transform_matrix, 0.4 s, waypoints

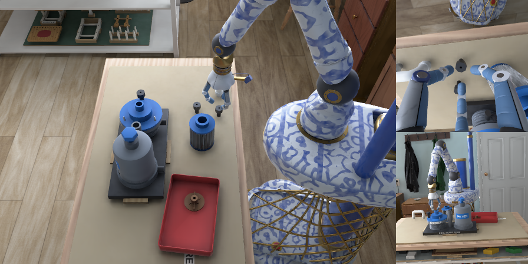R 401 -94 895, 0 0 -100, 39 92 0, 38, tips 0 -27 146, 23 14 146, -23 13 146. Base. Camera 268 817 1874, 14 -60 -78, -97 -23 0
matrix: -0.922 0.387 0.004 0.401 0.387 0.922 -0.001 -0.094 -0.004 0.001 -1.000 0.895; gripper: 0.038; thumb: 0.000 -0.027 0.146; index: 0.023 0.014 0.146; middle: -0.023 0.013 0.146
base: 0.000 0.000 0.000

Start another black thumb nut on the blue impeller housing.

matrix: -0.921 0.390 0.003 0.402 0.390 0.921 -0.001 -0.096 -0.003 0.000 -1.000 0.858; thumb: 0.000 -0.026 0.146; index: 0.024 0.013 0.146; middle: -0.023 0.014 0.146
